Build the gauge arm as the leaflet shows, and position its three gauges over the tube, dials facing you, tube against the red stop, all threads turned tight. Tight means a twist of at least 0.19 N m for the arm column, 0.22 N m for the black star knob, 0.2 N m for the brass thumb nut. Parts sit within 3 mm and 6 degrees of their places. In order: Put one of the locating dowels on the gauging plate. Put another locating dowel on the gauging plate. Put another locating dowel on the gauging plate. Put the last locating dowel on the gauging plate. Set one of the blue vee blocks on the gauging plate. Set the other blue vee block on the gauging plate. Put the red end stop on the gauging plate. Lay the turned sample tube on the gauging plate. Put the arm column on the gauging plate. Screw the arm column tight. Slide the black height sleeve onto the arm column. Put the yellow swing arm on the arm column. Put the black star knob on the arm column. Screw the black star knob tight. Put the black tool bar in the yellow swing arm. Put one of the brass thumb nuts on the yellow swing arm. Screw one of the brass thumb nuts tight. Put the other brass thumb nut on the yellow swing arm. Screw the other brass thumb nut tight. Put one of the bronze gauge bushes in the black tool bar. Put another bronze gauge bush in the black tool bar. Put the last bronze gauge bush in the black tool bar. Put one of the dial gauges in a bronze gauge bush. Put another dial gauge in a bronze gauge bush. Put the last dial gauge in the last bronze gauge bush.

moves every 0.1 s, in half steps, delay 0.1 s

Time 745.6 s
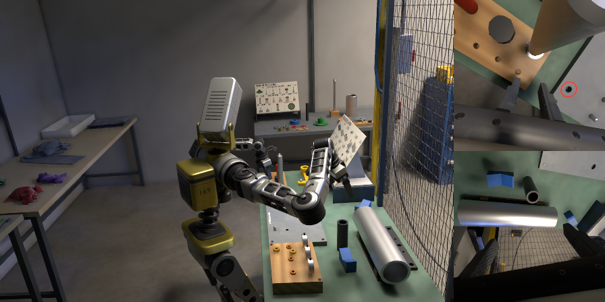C520 R596670575536591519466494594110e551645502 L539723732523597508531500405032e454669732

L507500610500488500500
L507500610503488500500
L506506609503490500500
L507516607500492500500
L505534590500494500500
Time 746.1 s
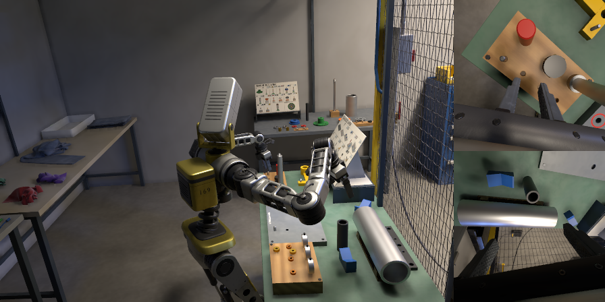C520 R596670575536591519466494594110e551645502 L540723759522597510541500409032e460669732

L504554561503494500500
L502560533503496500500
L501552511
L502534501
L501516498
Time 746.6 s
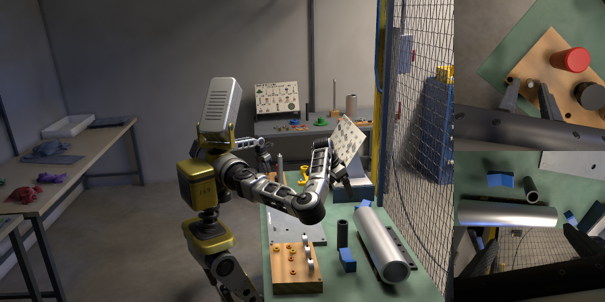C520 R596670575536591519466494594110e551645502 L540736777521597511546500411032e470673730

hold
hold
hold
L501500498
L503502500500500500468
hold
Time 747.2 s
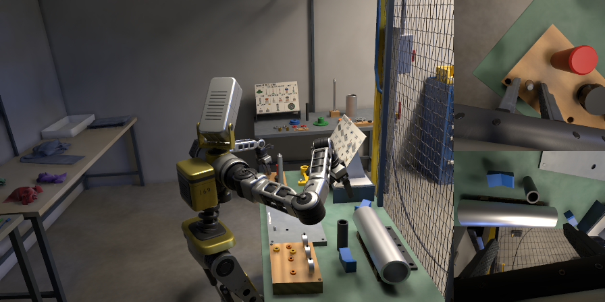C520 R596670575536591519466494594110e551645502 L541738777521597511546500411032e471674729

hold
hold
L501498498
L501484498
L500466500
L499438494e483468514
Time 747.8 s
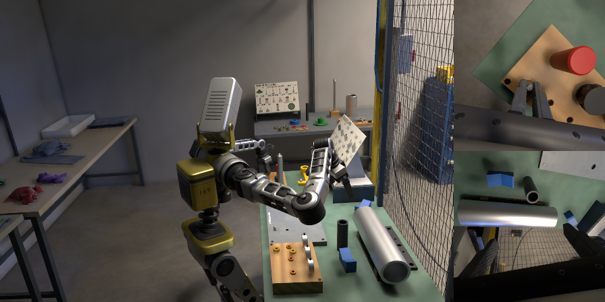C520 R596670575536591519466494594110e551645503 L541738776521597511546500411011e471674729

L500420484e476464516
L502416460498502499500
L503424434498504499500
L502444413499506502500
L502466400499506502500
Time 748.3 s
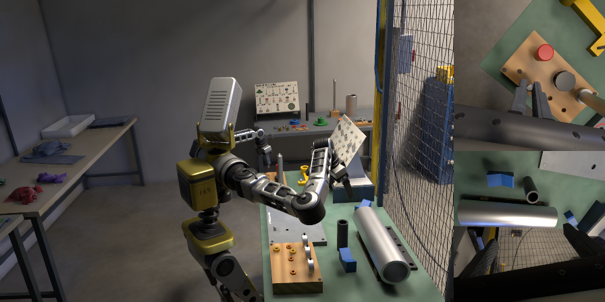C520 R596670575536591519466494594110e551645502 L541718768522597511544500410011e463666733

L505484395499506502500
L504492392499506502500
L504494389498506499500
L504496389498506499500
L506496390499508502500
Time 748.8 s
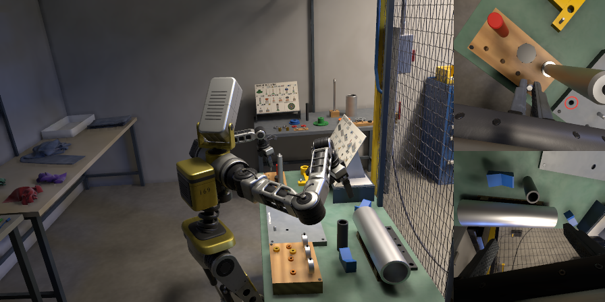C520 R596670575536591519466494594110e551645502 L542712740523597510539501408011e458666733

L506496390499510502500e524506496
L506496390498510499500
L504498389498510499500
L504506389499510502500
L506510390499510502500
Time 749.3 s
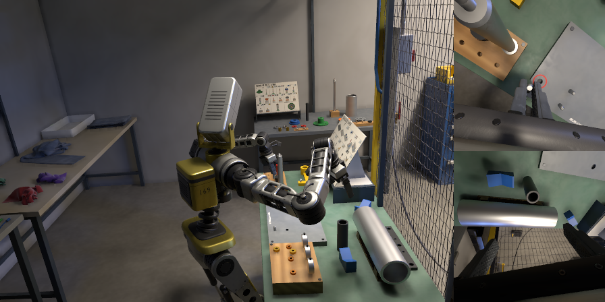C520 R596670575536591519466494594110e551645502 L544711710524597508531500405011e465669732

L504514392500510500500
L503518393500510500500
L503520393500508500500
L506524393498508499500e565526460
L505526395497508500500
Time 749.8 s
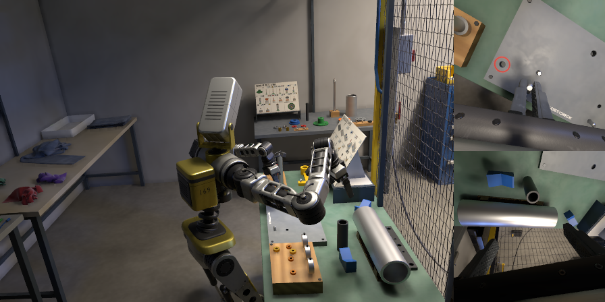C520 R596670575536591518466494594110e551645502 L545714683524597506524501403011e481677724

L505526395499508502500
L503528393500506500500
L503528393500506500500
L503528396500506500500
L505528397498506499500
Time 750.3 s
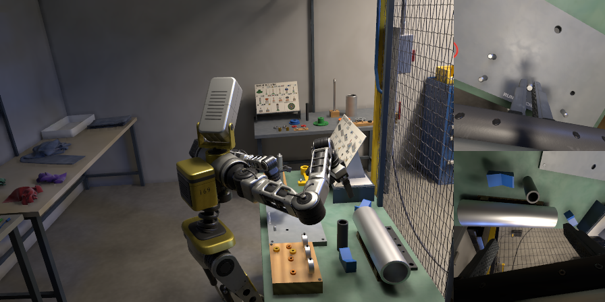C520 R596670575536591518466494594110e551645502 L547723651523597504517500401011e498686709

L505526397
L503524403498504499500
L502518426
L501512452
L501506477
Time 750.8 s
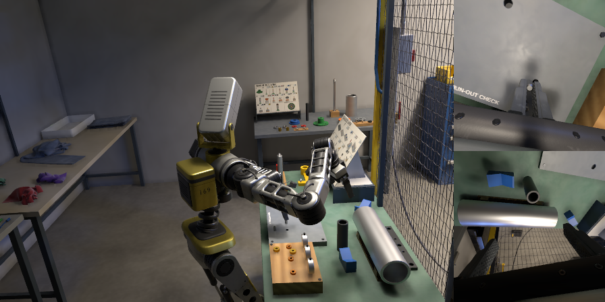C520 R596670575536591518466494594110e551645502 L548729626524597503513500401011e509692689

hold
hold
hold
L500512500502500501500e502496501
L500524500
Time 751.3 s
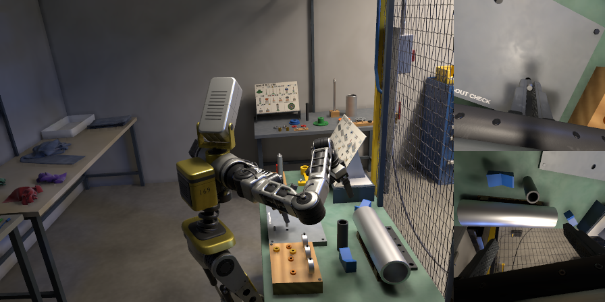C520 R596670575536591519466494594110e551645502 L548730622524597503513500401011e509692686

L500530500
L499530502
L500528500
L500524500
L500514500
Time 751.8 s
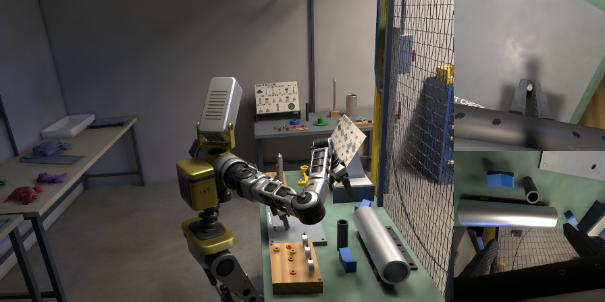C520 R596670575536591519466494594110e551644502 L548738622524597503513500401011e508694686

hold
hold
L500502500500500500521
hold
hold
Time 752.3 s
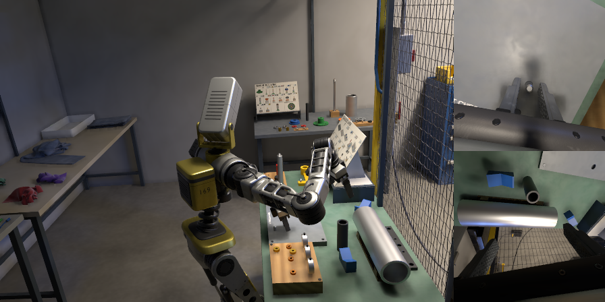C520 R596670575536591519466494594110e551644502 L548739622524597503513500401032e507695686

hold
R502500501500502500500 L500498500
R507508511499506502500 L500484500
R515518523499512504500 L500466503
R525530539498520509500 L497444513500498500500
R531540550495528512500 L493430530500494500500e509472526
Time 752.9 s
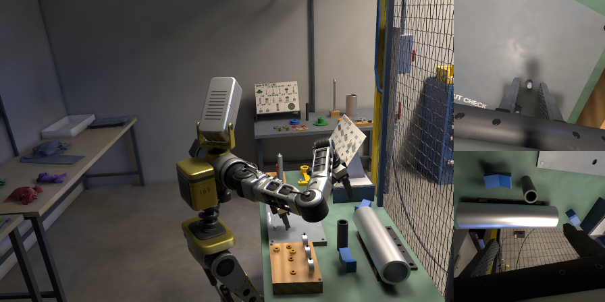C520 R599673579535592516473494596110e554644505 L548734623524597503513500401032e508694687

R530540554497534513500 L486432554498492499500e507452558
R529536550498536514500e550492562 L480438574497490497500e500428584
R527532543500534513500 L476446584497488497500e487420593
R522528539500534513462 L475450589497484497500e467438587
R519528537501534514500 L475452589497482497500
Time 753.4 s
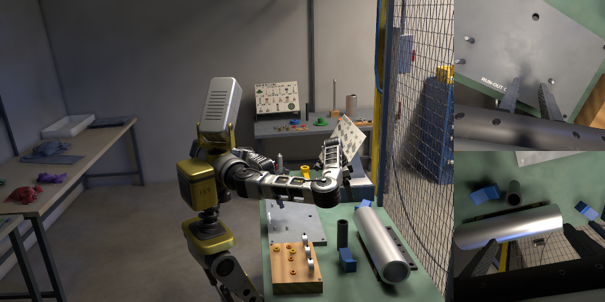C520 R606682591527596505502495600110e568643521 L543718638526597504521498402032e508679703

R519526534503534513500 L477452590497480497500
R516524531503534513500 L476452592498478496500
R514522530504534514500 L476452592497476495500
R515520528504534514500 L477452590497474495500
R515520528505534512500 L477452590498472493500
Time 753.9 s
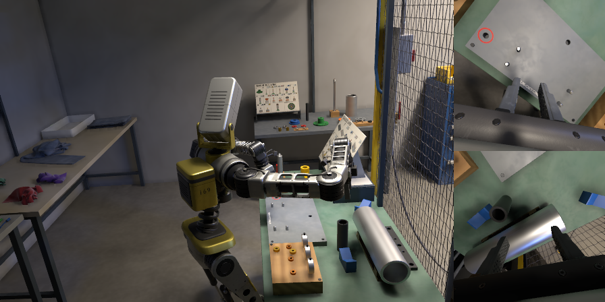C520 R611690601513599499538496592072e575644535 L536703665529595506541493409032e491670723

R514520527507534511500 L477452590498472493500
R514518527507536511500 L477452590498474493500e408460538
R511518527508536512500 L477452590498476493500e409458528
R511518527509534511500 L476452592499476494500e411462519
R514516527511534509500 L476452592499478494500e410462511
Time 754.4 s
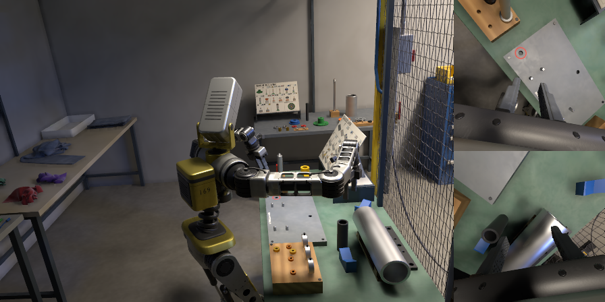C520 R614694608502600502564497577072e578647544 L530691687533594511560488421032e466660734

R514516527511534509500 L477450590499480494500e411468507
R514516527511534509500 L477452590499482494500e420472499
R514516527511534509500 L477454590500486497500e429474495
R514516527512534507500 L477452587500488497500
R515516528513534506500 L477456580500490497500
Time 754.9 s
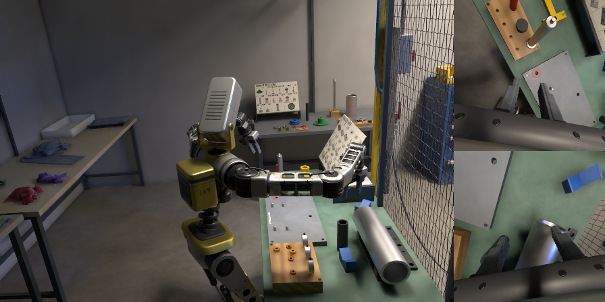C520 R618699616495599514587498549072e579650550 L522677715535592516573484434032e443652734

R515516528513534506500 L483468561501492498500
R515516528513534506500 L489478541
R517516527513536503500 L495490522
R517518527514536502500
R518518528514534502500
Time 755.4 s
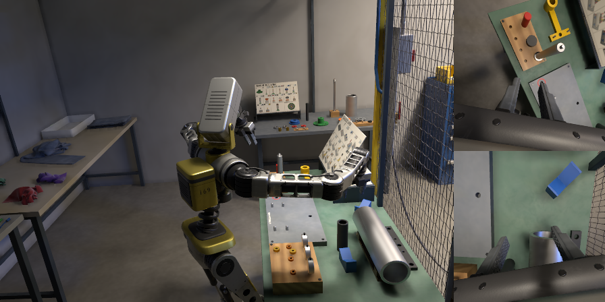C520 R623704624497596527599498517072e580654552 L519670727536592518576483437032e435649733

R520516529514534502500
R520516532516534500500
R520518532514534499500
R521520531514534499500
R524520533514536496500
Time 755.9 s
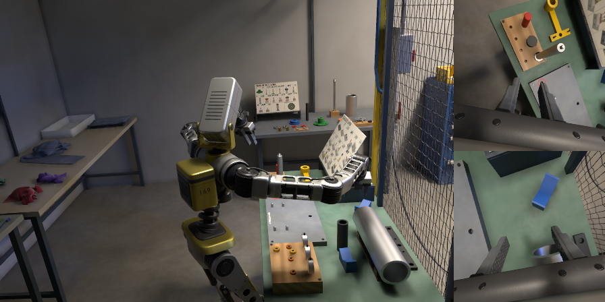C520 R628709632507592540599499484072e579658554 L519670727536592519576483437032e435649733

R526522535514536496500
R525522536514534496500
R529524537512534495500
R531526541514534493500
R532530545514534493500
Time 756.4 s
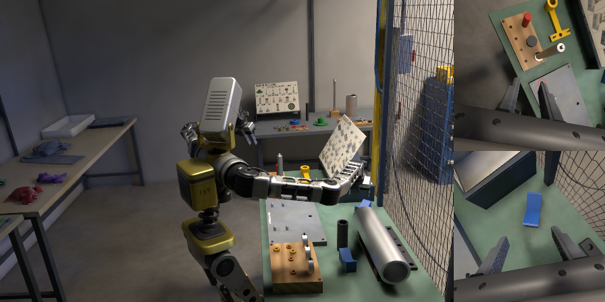C520 R635715642525585546588500453072e579662558 L519670727536592519576483437032e435649733

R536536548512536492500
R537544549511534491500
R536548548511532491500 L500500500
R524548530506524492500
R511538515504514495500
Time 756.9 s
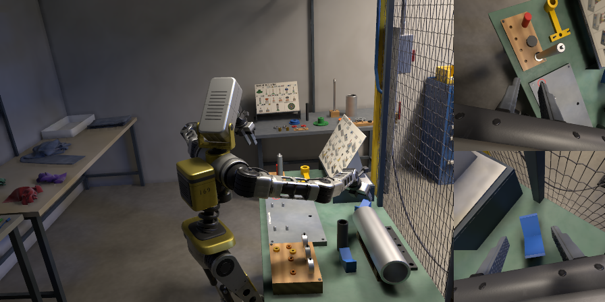C520 R644726655545578544569501428072e577668574 L519670727536592519576483437032e435649733

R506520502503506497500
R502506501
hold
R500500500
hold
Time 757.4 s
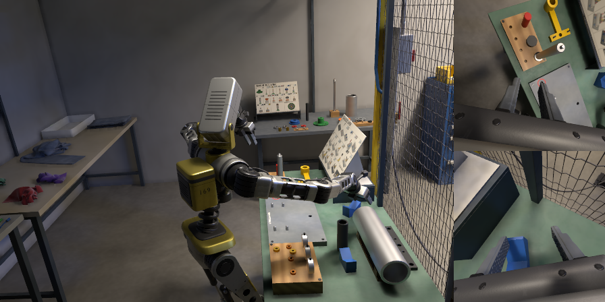C520 R645730656548577543566501425072e575671578 L519670727536592519576483437032e435649733

hold
R489496501500502500500
R473492504498506499500
R456490505498510499500
R447492508500514500500
R455512507500512500500
